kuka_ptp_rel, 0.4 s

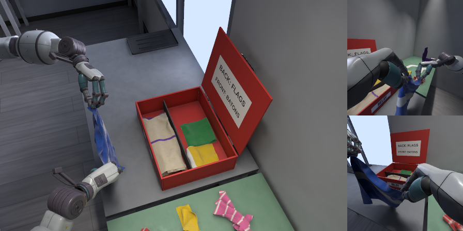R joints 80 48 -44 112 59 -55 57, 779 -99 239, 8 61 -79, 99 7 16, 0, tips 19 49 154, 31 63 155, 5 63 154. L joints 109 53 -70 91 134 -48 -12, 784 119 372, -21 -69 -69, -72 58 -37, 0, tips 21 -52 151, 30 -69 154, 6 -70 152. Torso joints 407. Base. Camera 838 -705 1254, 20 59 -78, 95 -32 0

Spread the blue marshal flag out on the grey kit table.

R: PTP_REL {A1 4.33, A2 1.60, A3 -1.48, A4 8.39, A5 -11.19, A6 -11.91, A7 5.20}
L: PTP_REL {A1 -0.10, A2 7.79, A3 -4.63, A4 11.87, A5 -7.76, A6 14.94, A7 13.30}
